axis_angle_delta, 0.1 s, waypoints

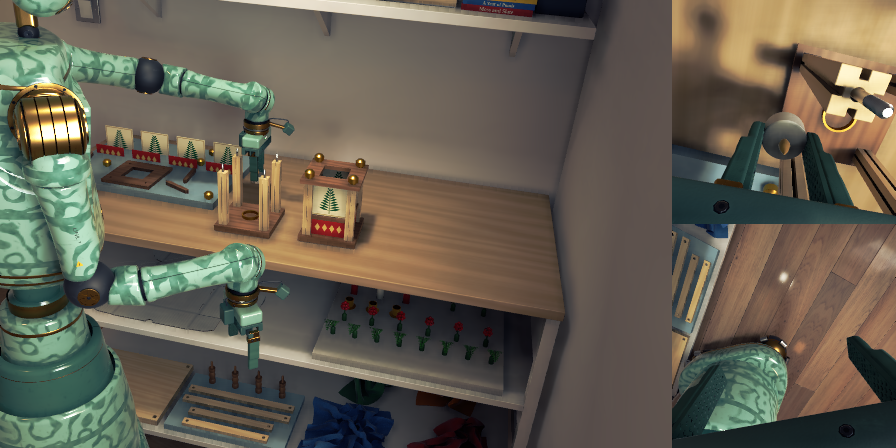R 371 -297 721, 0 0 -100, 0 -100 0, 110. L 588 180 895, 1 0 -100, -63 -77 -1, 36. Base. Camera -17 -1366 1625, 43 77 -47, 89 -46 6

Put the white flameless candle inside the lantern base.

right position: -0.1 0.0 0.1
left position: -3.1 -3.7 0.0; rotation: -0.67 0.11 -0.73 0.8; gripper: 3.0
base: -0.1 0.0 0.0
